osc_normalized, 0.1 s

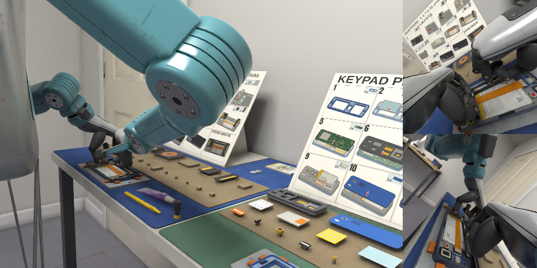R 351 33 21, 13 47 -87, 22 84 49, 0, tips 21 44 80, 17 48 125, 6 44 74. L 344 94 7, 3 -9 -100, -97 -24 -1, 4, tips 18 -33 106, 19 -60 109, 7 -44 67. Base. Camera 24 -680 252, 61 77 -19, 78 -62 4

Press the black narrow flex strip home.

[0.000, 0.000, 0.000, 0.000, 0.000, 0.000, 1.00, 0.000, 0.000, 0.000, 0.000, 0.000, 0.000, 0.000, 0.000, 0.000, 0.000, 0.000, 0.000, 0.000, 0.000, 0.000, 0.92, 0.000, 0.000, 0.000, -0.002, 0.006, -0.003, 0.000, 0.000, 0.000, 0.000, 0.000, 0.000]
